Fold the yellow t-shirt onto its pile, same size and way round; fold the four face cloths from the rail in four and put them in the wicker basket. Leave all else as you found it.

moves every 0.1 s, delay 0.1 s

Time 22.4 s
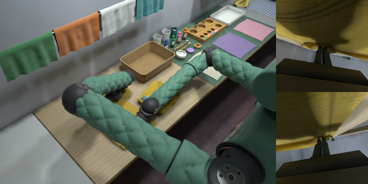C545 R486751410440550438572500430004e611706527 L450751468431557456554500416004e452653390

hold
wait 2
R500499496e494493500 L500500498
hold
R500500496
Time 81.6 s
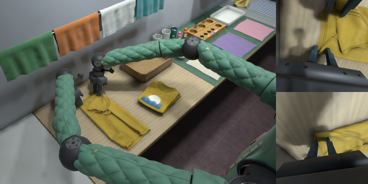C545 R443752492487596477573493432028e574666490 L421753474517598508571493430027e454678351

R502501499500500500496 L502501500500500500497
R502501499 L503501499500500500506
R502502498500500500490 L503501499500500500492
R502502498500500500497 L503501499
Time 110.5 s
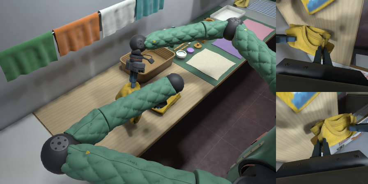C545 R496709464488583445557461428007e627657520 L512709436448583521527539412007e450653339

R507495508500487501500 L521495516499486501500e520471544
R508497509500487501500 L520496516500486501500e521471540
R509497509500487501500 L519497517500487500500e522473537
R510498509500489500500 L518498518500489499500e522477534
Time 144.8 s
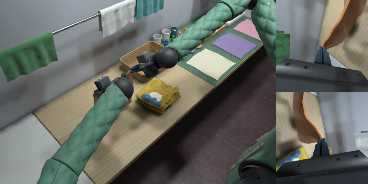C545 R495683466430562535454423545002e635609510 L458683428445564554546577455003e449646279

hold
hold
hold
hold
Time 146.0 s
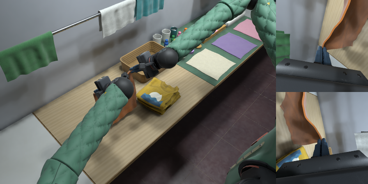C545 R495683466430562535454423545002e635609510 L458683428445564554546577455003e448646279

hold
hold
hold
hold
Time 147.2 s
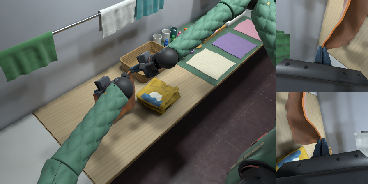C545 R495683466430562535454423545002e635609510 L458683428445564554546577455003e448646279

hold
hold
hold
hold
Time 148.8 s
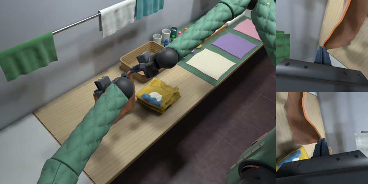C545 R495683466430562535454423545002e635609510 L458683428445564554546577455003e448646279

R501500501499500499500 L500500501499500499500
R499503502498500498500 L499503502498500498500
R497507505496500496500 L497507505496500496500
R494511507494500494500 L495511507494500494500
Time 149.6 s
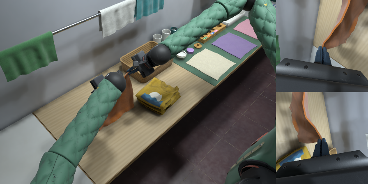C545 R491689470438573528446434552002e632611510 L454690432453575546554566447003e448646285

R489514512497501495500e482508498 L490513511496500496500
R489513511497501496500e483510499 L490513512496500496500
R490514512497500496500 L489513512496500496500
R490513513496500495500 L489512513496500496500
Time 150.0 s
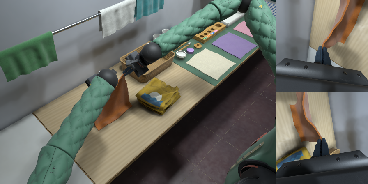C545 R486696474444579525442441557002e627613510 L449696437459581541558558443003e447647291

R490513512496500496500 L490512512496500497500e498504520
R489512511497501496500 L489512512496500497500e499502522
R489513511497501496500 L489513511496500496500
R489513511497501495500 L490513512497500496500
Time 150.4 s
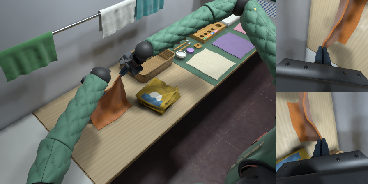C545 R481702480449584521439448560002e623617510 L444702442463586536561552440003e446648297

R489513512497500496500e480515499 L490513512497500497500
R490515511498500497500e481515499 L490514511497500497500
R491514512498500498500e482517499 L490514511497500498500
R490515512498500498500 L489514511498500498500
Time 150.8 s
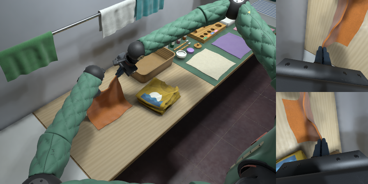C545 R475708485454587518436454562002e617621509 L439708447468589532564546438003e446650303

R490514511498500498500 L490514512498500498500
R490514510498501497500 L490514512498500498500
R490514511498501497500 L490514511498500498500
R490515511498500498500 L491514510498500498500
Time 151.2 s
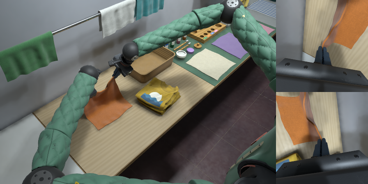C545 R471715489458589515435458563002e612627509 L434715452470591529565542436003e446653309

R492513510499500498500 L492513510498500498500
R494512508499500498500e484517497 L493510509
R496507506e486513497 L495507506499500499500
R498504503e489512498 L498504503
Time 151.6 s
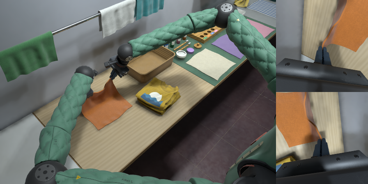C545 R466721494461591514434462564002e608632508 L429721456473592527566538435003e446656315

R500501501e491510498
R501499500
hold
L501498500
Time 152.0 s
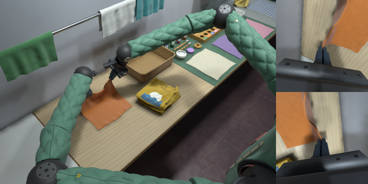C545 R465723495461591513433462564002e607633508 L429723457473593527566538435003e446656316

hold
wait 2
R503499499 L503498498
R505500497500500501500 L504499496501500501500
R509501495502500502500 L507501494502500503500
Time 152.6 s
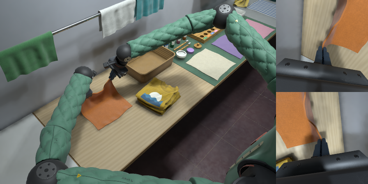C545 R465723494461591513433462564002e607633508 L429723457473593527566538435003e446656316

R512503492503501503500 L510503491503500504500
R513505491504501504500 L513504489503500504500e499505494
R514507490504500504500 L513506488504500504500e499506491
R514508489504500504500 L513508488504500504500e499508491
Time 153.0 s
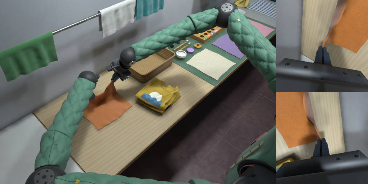C545 R469725492457589517436457563002e609631509 L432725453469590530564543437003e445657311

R514509489503500504500 L513510488504500504500e500510493
R513509490503500504500e500507501 L513509489504500504500
R514511490504500503500 L513511489503500504500
R512509489504500504500 L512509489503500503500
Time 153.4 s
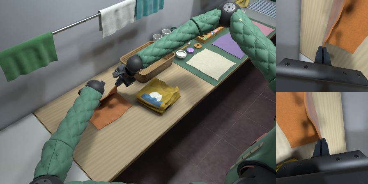C545 R475730487453585522438450561002e612632510 L437729449464586535562551440003e445659305

R513513488504500504500 L512513489504500503500
R512512489503500504500 L512512490504500504500
R512511489503500504500 L512512490504500504500
R512512490504500503500 L512511490504500504500
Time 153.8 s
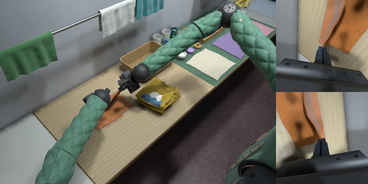C545 R479734483448581526441444558002e614633512 L441734444460582540559557442003e445662300

R512513490504501503500 L512512489503500504500
R512512490504501503500e495513501 L512512490503500504500
R512512490503501503500 L512512490503500503500
R511512489504501503500 L512513490503500503500
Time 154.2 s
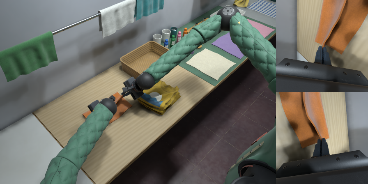C545 R484740479445578531444438555002e614638513 L446740440455578543556562445003e445666296

R511513490504501503500 L511512490503500503500
R511513490504500503500 L511513490503500503500
R511513491503500502500 L511513490503500503500
R510512491503501502500 L510512492503500503500
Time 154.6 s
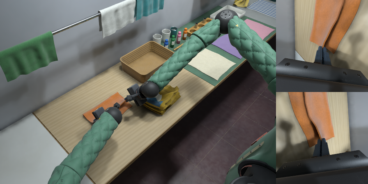C545 R488746474442574535447434552002e614643514 L450746436452575546553567448003e446671292

R508510492503501502500 L508510493503500503500
R506508494 L506507495
R504503497501500501500e494506498 L504504496
R503501499501500501500 L503501498500500501500
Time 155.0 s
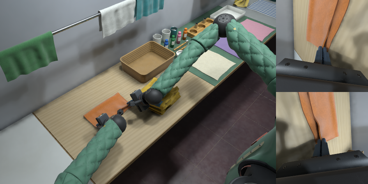C545 R491750471441571538449431550002e613648514 L453750433450571549551570450003e446675290

hold
hold
hold
hold
R501497500501501499500 L501497500
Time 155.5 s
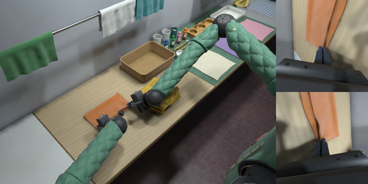C545 R491751471441571539449430550002e612648514 L453751432449571549551570450003e446676290

R502497500502503498500 L501496500
R502496500503505497500 L501496500500500500500
R502497500504506496500 L501496499
R502497500505507495500 L501496499500500499500
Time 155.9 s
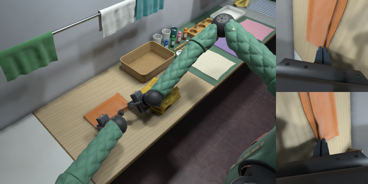C545 R491751471444571542449430550002e610647513 L453751432449571549551570450003e446675290

R503498500505507494500 L501497498
R504498500505507494500 L502498498499500499500
R504499500504507495500 L502499497
R504499499503506496500e482499490 L502499497
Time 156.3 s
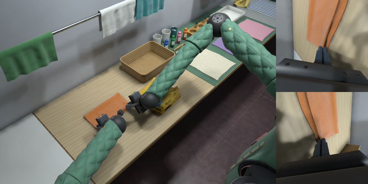C545 R492750471454572552448431550002e603644509 L453750432451572549552569450003e446675289

R504499499502504496510 L502500497499500499510e500499505
Le499497504
R502499501501501499500
R502499501
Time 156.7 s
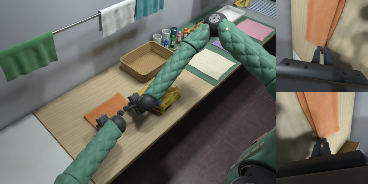C545 R493750471461573557448432551012e598643506 L453750431451573548553568449013e446674289

R502498500500500500503
R502498499 L502498499
R503499498 L503498498
R505497496 L505497496500500500503
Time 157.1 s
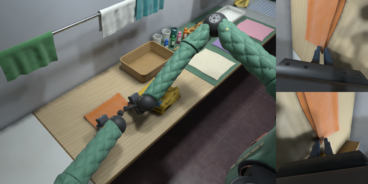C545 R493750471462573557448432551015e598643506 L454750431451573548553568449013e446673288

R508494493499500499503 L508494493499500499506
R510489490498500498500 L511489491497500498500
R510484489497500497506 L512484491496500497512
R508478490495500495500 L511478493495500495500
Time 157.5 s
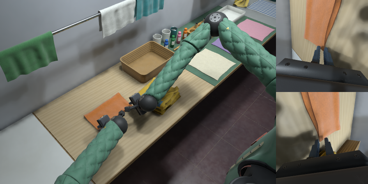C545 R496749468463574556446434552018e599641506 L456749428453575546554566448013e446672287

R505473491493500494504e503485498 L508473494494500494515
R501472493493500493500 L504471497494500493500
R499475496494500494500 L502475499494500493500
R499484498496500496500 L501484500495500496500
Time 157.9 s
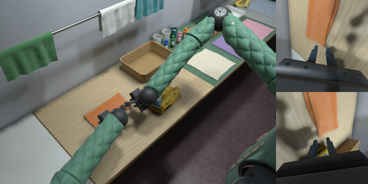C545 R497739465469581550442442557028e602634506 L459739426459582541559558443028e446666286

L502493501
R501499500
hold
L501498499
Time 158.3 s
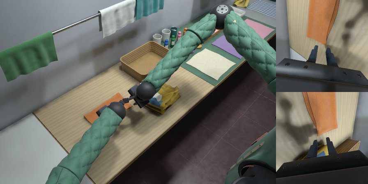C545 R497735464472584547440447559028e603632506 L459735426462585537561553441028e446663287

hold
hold
L500499500
hold
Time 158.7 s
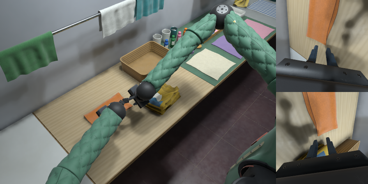C545 R497735464472584547440447559028e603632506 L459735426462585537561553441028e446663286

hold
hold
R503497501499501500500 L502498501500498499500
R506495504498503500500 L502498504500496498500
R510491508497506500500e502504501 L503498509499492497500e498498522
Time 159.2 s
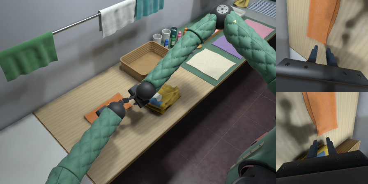C545 R497735464472584546440447560028e603632506 L459735426462585536562552442028e446664287

R514488510496508500500e511499505 L503498513498488496500
R517485512494510500500e516499507 L505497517497486495500
R519484514493511500503e520500509 L505498519497484494500
R519484515493512499500 L506497520497483493500
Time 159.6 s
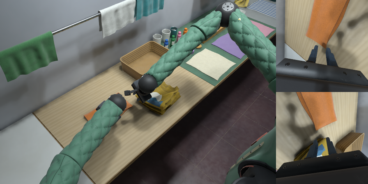C545 R503730469478587544448452571028e609631509 L460735432462589527574546452028e445663296

R519485514493512499500 L506498521497482493500
R518486513493512500500 L507499521497482494500
R518487513494512500500 L508499520497482494503
R518488514494513499500 L509498521497482494500
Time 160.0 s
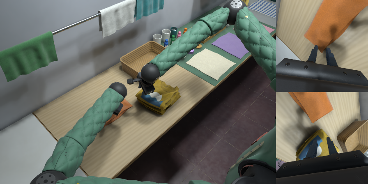C545 R510725475486591538461460583031e619630513 L462735440466593514589537472028e445663311

R516489513493512499500e515503506 L509498521497483493500e505504539
R516490513493513500500e516504506 L510499522498483493500e506504539
R515491513493513500500e515506506 L511498522498482494500
R515492513493514501500e515508506 L513500524499482496500
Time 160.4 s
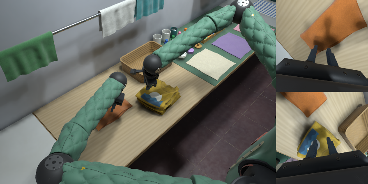C545 R516721480493595531477468592031e628629516 L465735449473596503596527494031e447664325

R514492513493516501503 L515501527501482497500
R514493513493517501500 L517503530501481497500
R514493512493516501500 L518504531501481497500
R513494512493516501500 L518505531501482497500
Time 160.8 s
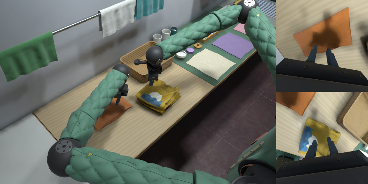C545 R521718486497598522499478598034e636631518 L471737461479598496596522520031e450666340

R513494512493516501500 L518507531502482497500
R512495511493516501500e512507504 L518508530502482497500e515513539
R511495510493516501500 L517508528502482498500
R510495509493516501500 L515508524502482498500
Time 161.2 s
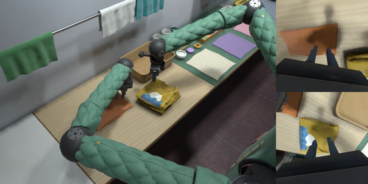C545 R527717491500599512522488597034e644633520 L478740474484599493588517545031e455671354

R510496508493516501500 L513510520501482497500
R508497506493516501500 L509510513501482497500
R507497505493517501500 L506510508502483497500
R506498504494517502500e507507502 L503510503502489498500
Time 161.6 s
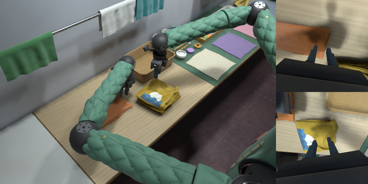C545 R530716495500600502544499590034e651635522 L483745482490599491573514566031e460676364

R505498504495517503500 L502511500
R505498503496516503500 L501511499e505508508
R504498502497514502500 L500510499500500500500e505507508
R502498500498510502500 L500507499e504508505
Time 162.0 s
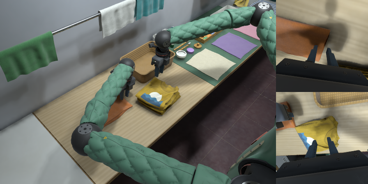C545 R532716497496600495564506577034e657637523 L484750483492599491569512571031e460679365

R500499499498506501500 L499505498e504508506
hold
R500498499500501500500
hold
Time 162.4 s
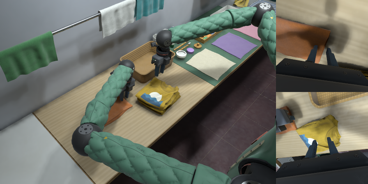C545 R533716498494600493570509571034e659638523 L484752483492599491569512571031e461680365

hold
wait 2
R500498498
R499498497
L500499498
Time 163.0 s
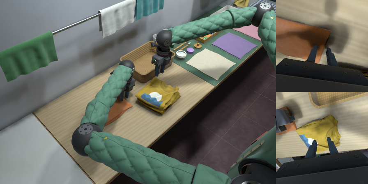C545 R533716498494600493570509571034e659638523 L484752483492599491569512571031e461680365

hold
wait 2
L500500499
L500501499
L501503499
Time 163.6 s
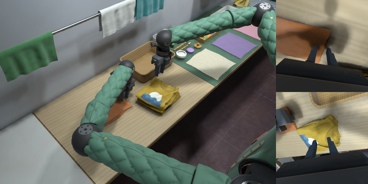C545 R532715497494600493570509571034e659638523 L483752483492599491569512571031e461680365

L501504500
L501504500
L501502499
L501501499
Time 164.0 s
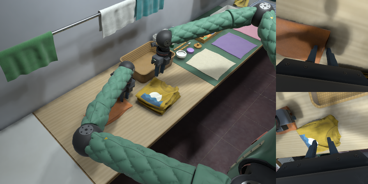C545 R532715497494600493570509571034e659638523 L484754483492599491569512571031e461681365

L500500499500500500495
L500500498500500501500
L499500497499500501491
L498500497499500501500
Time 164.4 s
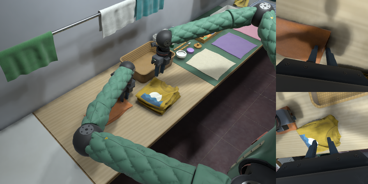C545 R532715497494600493570509571034e658638523 L484754483491599491569513571022e461681365

L498500497499500502493
L498500496498500503500
L499501496497500503495
L498500497497500503500
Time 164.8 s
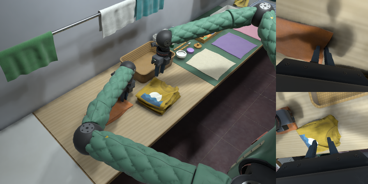C545 R532716497494600493570509571034e658638523 L483754482488599488569517571013e461681366

L498500496496500504494
L498500496494500506494
L498501496492500507500
L499501497494500505500
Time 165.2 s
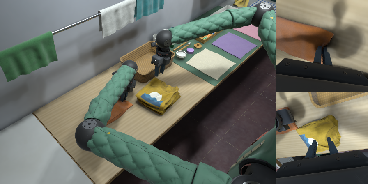C545 R532715497494600493570509571034e658638523 L482754482481596481567526569006e463679369

L499501497
hold
hold
hold
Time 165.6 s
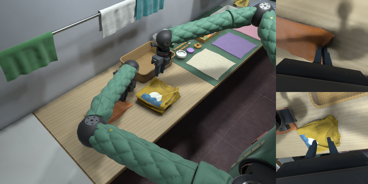C545 R532716497494600493570509571034e658638523 L482754481478595478566531568006e464678372

hold
hold
L500499497
L498497496501500499500e501500502
L496492494503500498490
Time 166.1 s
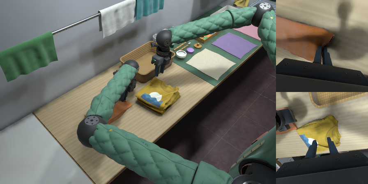C545 R532716497494600493570509571034e658638523 L482754481478595478566531568006e464678372

L494487492504500496500
L493483491505500495500
L492481489505500495500
L491480489505500495500
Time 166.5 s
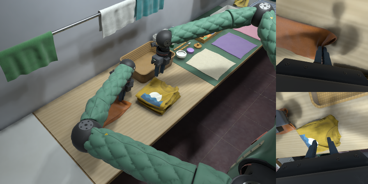C545 R532715497494600493570509571034e658638523 L479749478484597484568523570004e461676366

L490482488505500495500
L489482488506500494500
L489483488506500493500
L488483488507500493500
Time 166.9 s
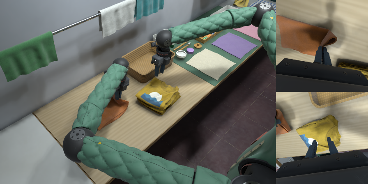C545 R532715497494600493570509571034e659638523 L475742474491599491569513571004e456675356

L488484487507500493500e492502479
L489484487507500493500
L488485486507500493500
L488486486507500493500
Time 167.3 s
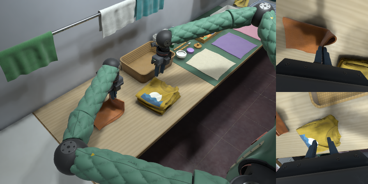C545 R532715497494600493570509571034e659638523 L470735469501600501570499571004e452674345

L488487486507500493500
L487489486507500493500
L485492484508500492500
L486496484508500492500
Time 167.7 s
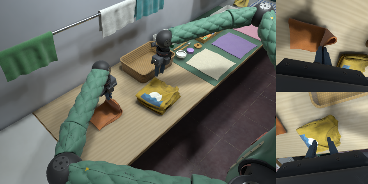C545 R532715497494600493570509571034e659638523 L465731464510599511569485571004e449676333

L486500484509500491500
L487504485509500491500e498514476
L486507485508500492500e499515478
L488509487508500493500
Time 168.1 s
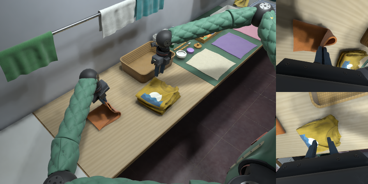C545 R532715497494600493570509571034e659638523 L459732457522595522566469568004e447681319

L489511487508500492500
L488511487508500492500
L488511487508500492500
L489511487507500493500
